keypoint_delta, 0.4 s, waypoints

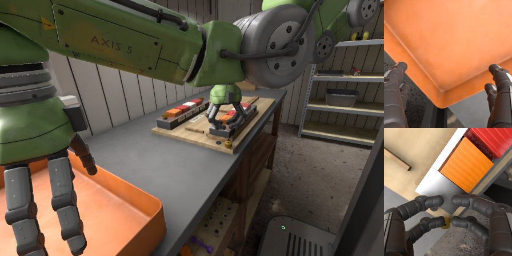R 99 241 536, 3 100 6, 99 -4 10, 10, tips 19 -13 129, 18 13 130, -18 13 130, -18 -13 130. L -185 186 187, 0 100 0, -38 0 92, 126, tips 18 74 147, 18 -74 147, -18 -74 147, -18 74 147. Base. Camera 1152, -2 40 92, 100 6 0

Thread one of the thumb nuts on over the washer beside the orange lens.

R504475507471500485513502489t500489501i500510501m500511501r500489501 L500500500 B500500500
